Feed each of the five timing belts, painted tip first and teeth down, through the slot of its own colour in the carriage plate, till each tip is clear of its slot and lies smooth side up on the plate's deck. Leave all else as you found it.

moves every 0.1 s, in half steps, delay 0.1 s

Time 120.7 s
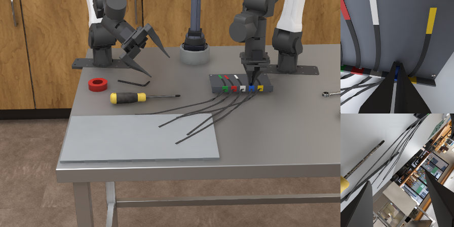C529 R492665629572543445567436538075 L557684632498598481600502502006

L486496563500460500500
L487498565502456499500
L489502561502464499500
L491506553502476499500
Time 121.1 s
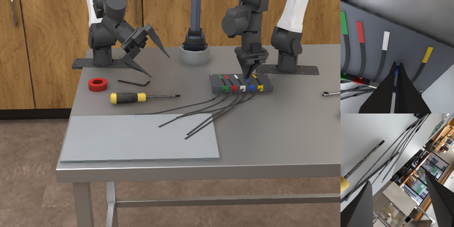C529 R492665629572543445567436538075 L553683643502598481597503526006

L495506536
L498504523
L500502512499498498500
hold
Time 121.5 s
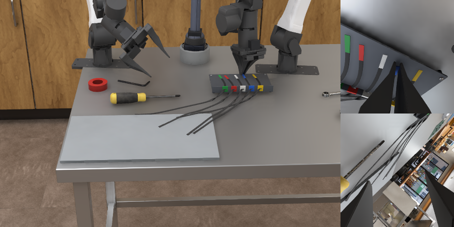C529 R492665629572543445567436538075 L552684649504598482594502533006

hold
L504502502502500499500
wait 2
L504502502499500498510
L504502502501500497509
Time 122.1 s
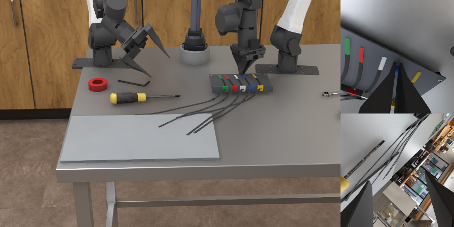C529 R492665629572543445567436538075 L552684650504598482594502534008

hold
hold
L500498500500500500500
L499494498498500501500
L498484497
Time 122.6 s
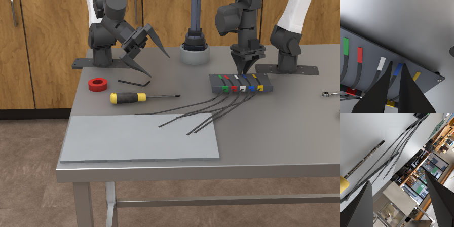C529 R492665629572543445567436538075 L552684650505598482594502534015

L496464490
L495444489498500501540
L497424483497500499540
L498412482497500499539
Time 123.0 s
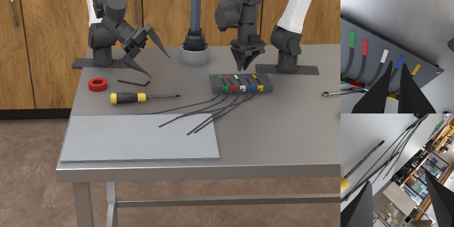C529 R492665629572543445567436538075 L551677648504598481594502534033

L500408481
L501414483498500497500
L501438487498500497500
L500464493
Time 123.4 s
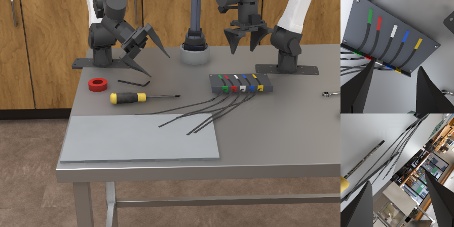C529 R492665629572543445567436538075 L551661645505598480594502534060

L502482496
L501492497
hold
hold
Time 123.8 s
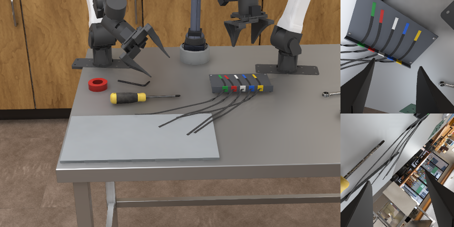C529 R492665629572543445567436538075 L551658645506598480594502534060

hold
hold
hold
hold
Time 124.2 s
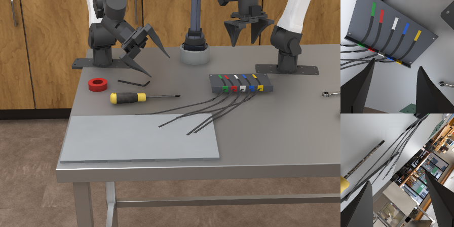C529 R492665629572543445567436538075 L551658645506598480594502534060

hold
hold
hold
hold
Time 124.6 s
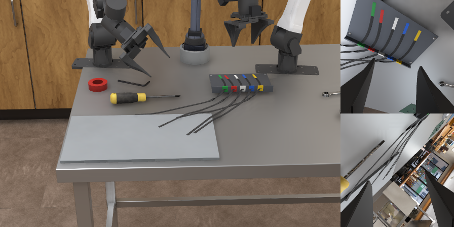C529 R492665629572543445567436538075 L551658645506598480594502534060

done
